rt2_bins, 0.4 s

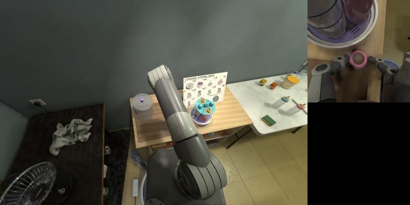R 472 -153 30, 11 -48 -87, -95 -30 4, 54, tips 0 -40 176, 30 124 158, 0 38 178, -30 122 159. Camera 12 158 1034, 57 1 -82, 1 -100 0

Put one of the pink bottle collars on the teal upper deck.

0 128 128 128 128 128 128 199 128 132 128 128 129 127 128 124 128 128 128 128
